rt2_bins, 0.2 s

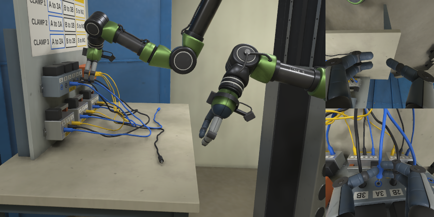R 494 -540 218, 22 0 -98, 44 89 10, 4, tips 0 -10 128, 12 10 131, -12 12 132. L 390 47 133, 28 -27 -92, 68 73 0, 26, tips 0 22 130, 12 -21 130, -12 -21 130. Base. Camera 871 589 405, -53 -81 -25, -84 54 1

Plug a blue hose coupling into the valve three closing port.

0 130 126 131 134 139 130 255 128 128 128 128 128 128 128 128 128 128 128 128 128 128 128 203 128 128 128 128 128 128 128 128 128 128 128 128
